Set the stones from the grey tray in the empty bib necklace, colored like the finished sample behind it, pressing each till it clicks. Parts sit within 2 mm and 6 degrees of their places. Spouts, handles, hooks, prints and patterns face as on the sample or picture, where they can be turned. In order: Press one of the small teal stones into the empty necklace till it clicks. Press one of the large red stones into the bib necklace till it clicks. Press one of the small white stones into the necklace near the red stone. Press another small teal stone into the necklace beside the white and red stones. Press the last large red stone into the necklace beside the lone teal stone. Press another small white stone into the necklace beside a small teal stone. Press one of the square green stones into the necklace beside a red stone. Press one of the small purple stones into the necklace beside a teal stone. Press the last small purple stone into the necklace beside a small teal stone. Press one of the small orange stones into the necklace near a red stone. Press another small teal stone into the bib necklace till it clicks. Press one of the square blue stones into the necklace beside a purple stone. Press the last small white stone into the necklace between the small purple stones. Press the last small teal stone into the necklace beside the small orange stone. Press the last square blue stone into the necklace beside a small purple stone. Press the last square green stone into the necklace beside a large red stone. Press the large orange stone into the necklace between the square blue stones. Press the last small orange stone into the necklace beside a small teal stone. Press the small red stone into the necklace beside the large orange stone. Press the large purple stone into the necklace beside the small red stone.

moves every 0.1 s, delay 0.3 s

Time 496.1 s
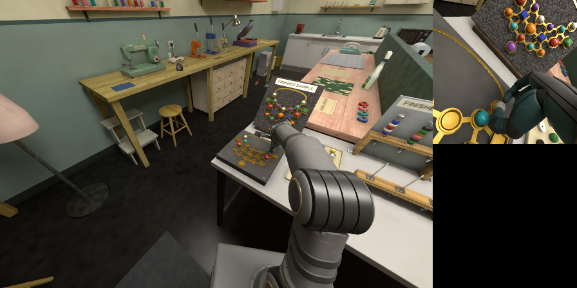C542 R571620375500600500561500579010t517522591i515552591m506538553e545552274 E508542

R509453502500504500500t499500500m499500505
R512451503500503500500t499501500m499500504
R512454503500503500500m500499504
R511462503500503500500
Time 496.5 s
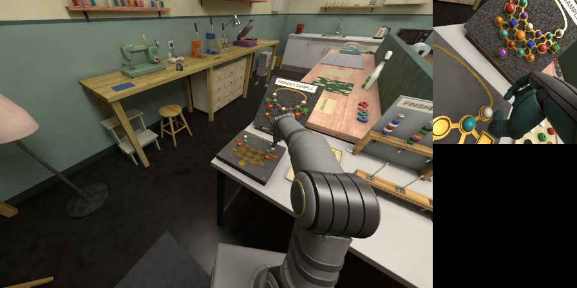C542 R573609375500600500564500577014t515520591i514557592m506537558e545552273 E508542

R508470501m500500501
R505483500500502500500
hold
hold
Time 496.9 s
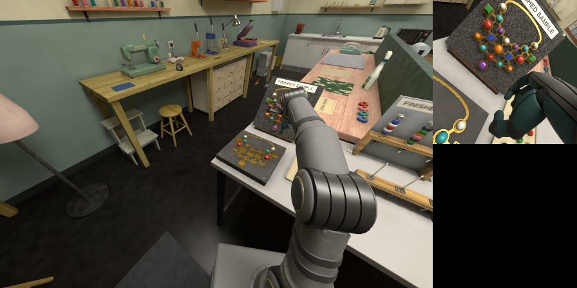C542 R577592377500600500567500574013t515521591i514558592m505536562e546553276 E508542

hold
hold
hold
hold
hold
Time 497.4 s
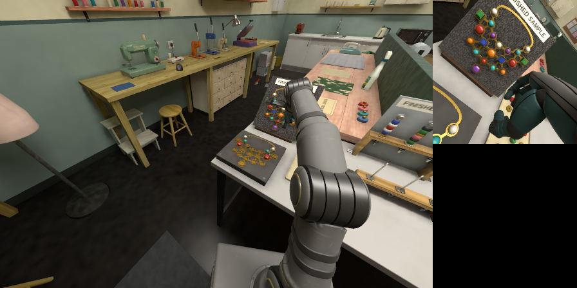C542 R578589378500600500568500573013t515521591i514558592m505537562e546553277 E508542

R501502498
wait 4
B499496496
B498489490
B497481482
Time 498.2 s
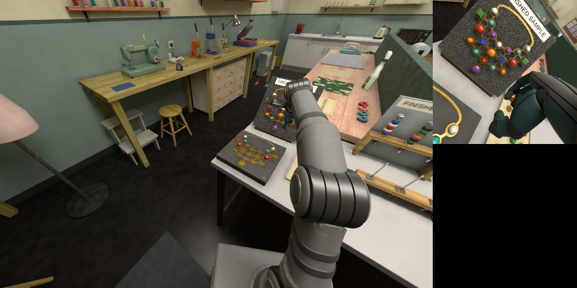C542 R578589378500600500568500573013t515521591i514558592m505537562e546553277 E508542

B496473475
B494466468
R501500497 B493459462
B491453456
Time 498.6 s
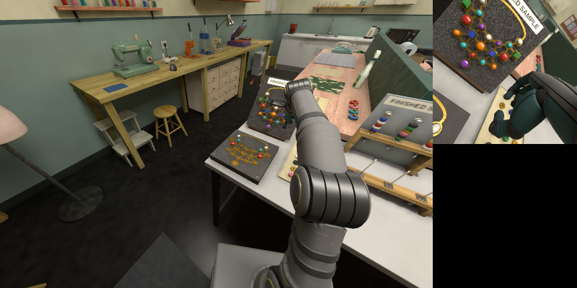C543 R578589378500600500568500573013t515521591i514558592m505537562e547553277 E508542

B490447450
B488442445
B488438442
B487435439
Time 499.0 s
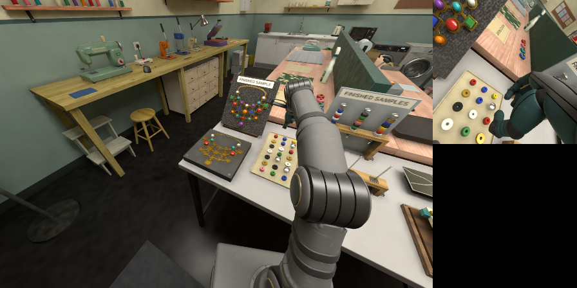C543 R578589377500600500568500573013t515521591i514558592m505537562e547553277 E508542

B486432436
B485430434
B485430434
B485430434
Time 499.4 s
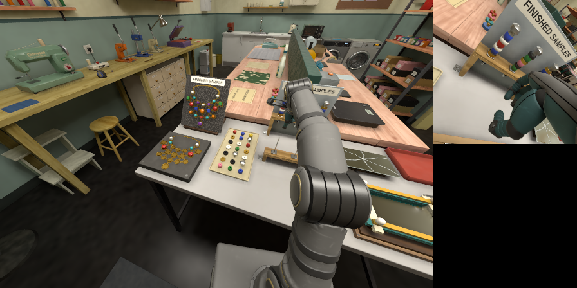C543 R578589377500600500568500573013t515521591i514558592m505537562e546553277 E508542

B486431434
B486433436
B487436439
B488439443
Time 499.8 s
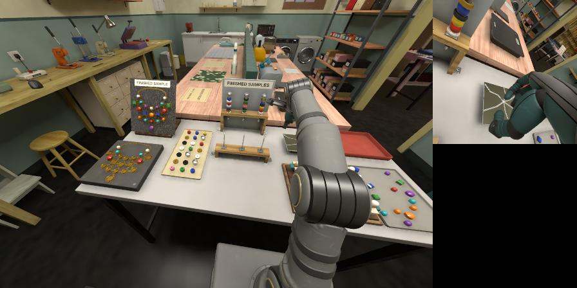C543 R578589377500600500568500573013t515521591i514558592m505537562e546553277 E508542

B489443447
B490449452
B491455457
B493461463
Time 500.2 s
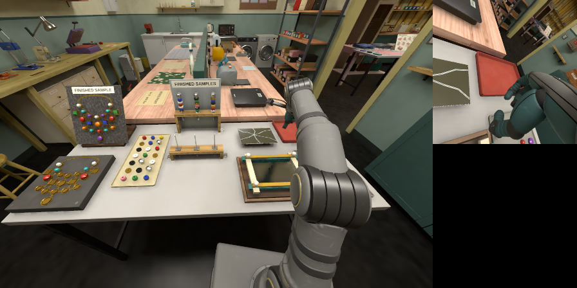C543 R578589377499600500568500573013t515521591i514558592m505537562e546553277 E508542

B494468470
B496476477
B497483484
B499491492
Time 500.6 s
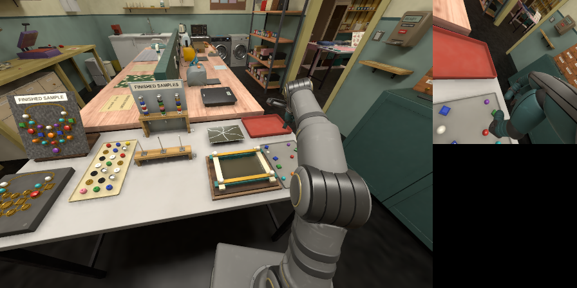C542 R578589378499600500568500573013t515521591i514558592m505537562e546553277 E508542

hold
R498501498500500499500
hold
hold
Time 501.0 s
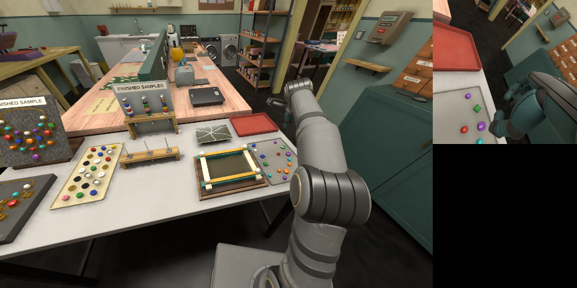C542 R578589378500600500568500573013t515521591i514558592m505537562e546553277 E508542

hold
hold
R503510500
R507519502500501500500
R512529506500502500500
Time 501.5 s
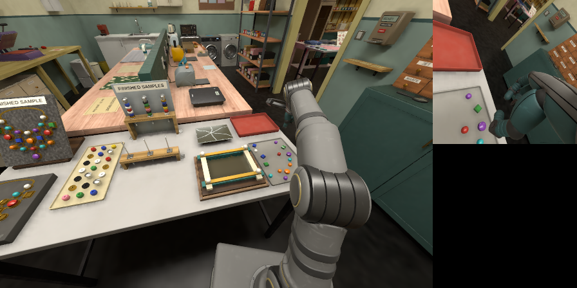C542 R578589378500600500568500573013t515521591i514558592m505537562e546553277 E508542

R515536508
R517541509501502500500
R518544509501502500500
R517544509501502500500
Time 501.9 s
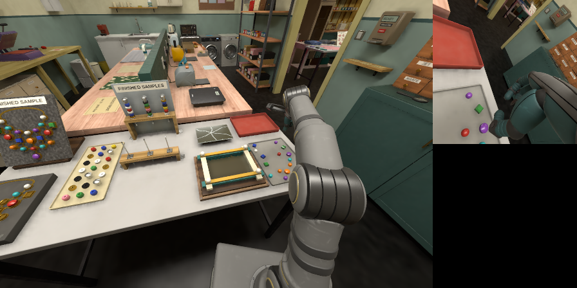C542 R582598380500600499569500572013t515521591i514558592m505537562e547555280 E508542

R515543508500502500500
R511537505500502500500
R506530503500502500500
R503521500501502500500
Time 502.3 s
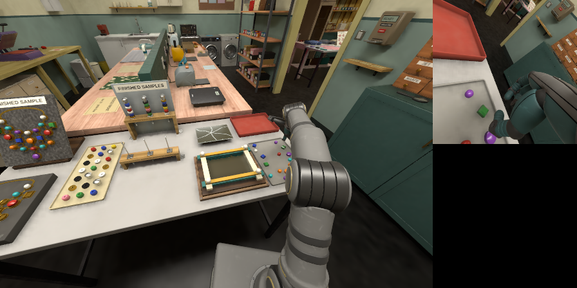C542 R588615384500600500571500570013t515521591i514558592m505537562e548558286 E508542

R502513499
R501506498
R500503498500501500500
hold
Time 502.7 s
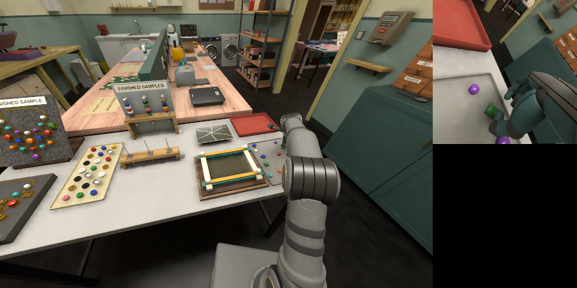C542 R590623386500600500573500569013t515521591i514558592m505537562e548560289 E508542

hold
hold
hold
R500500498
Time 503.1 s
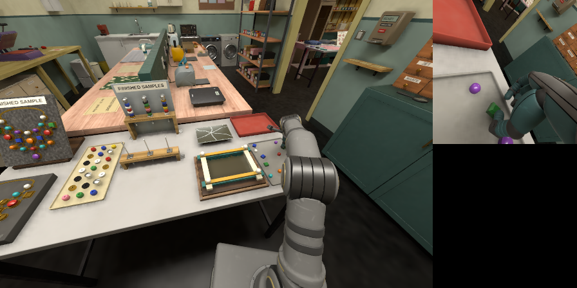C542 R590624386500600500573500568013t515521591i514558592m505537562e548561290 E508542

R500499498
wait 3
R499506498
R498511498500499500500
R499513498
R500511498t500503500i500497500
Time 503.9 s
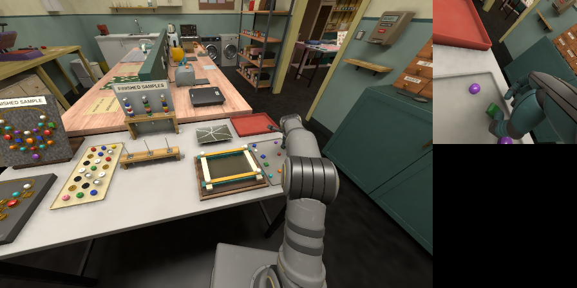C542 R590624386500600500573500568013t515521591i514558592m505537562e548561290 E508542

R500508498t500505500i500495500
R500505498
Rt500501500i501495500
Rt500497500i501495500
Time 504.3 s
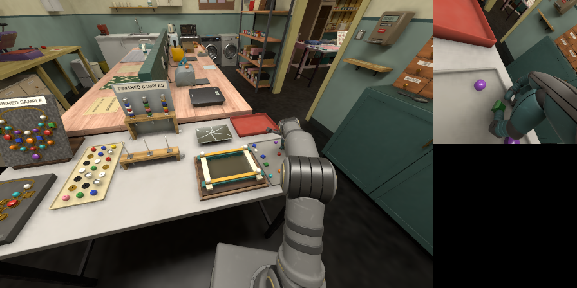C542 R590628386500600500573500569010t515523591i514555592m505537562e548561290 E508542

Ri501497500
Rt500502499i500498498
Rt500505498i500498498m500500498
Rt500507498i500496498m500500497
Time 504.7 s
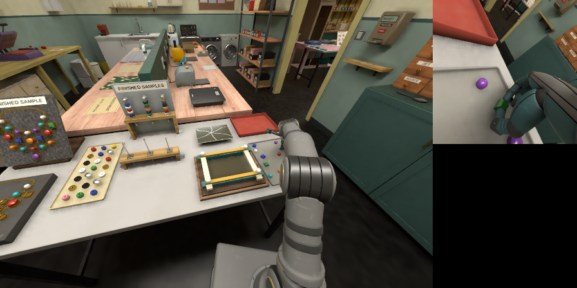C542 R590629386500600500573500569008t515523590i515551592m505537562e548561291 E508542

R500497498t501506498
R499492498i501494498m500500497
R498483498t501507497i501493497
R494475497500498500500t500508497i501492496m500500497
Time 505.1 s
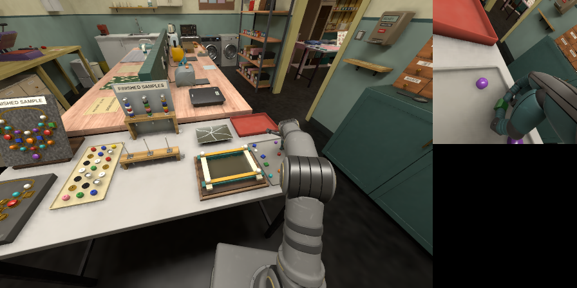C542 R590629386500600500573500569007t514525590i515551591m505537560e548561290 E508542

R488466496
R480460495500498500500t501509496i502491495m500500497
R472458494500498500500
R467459493500498500500
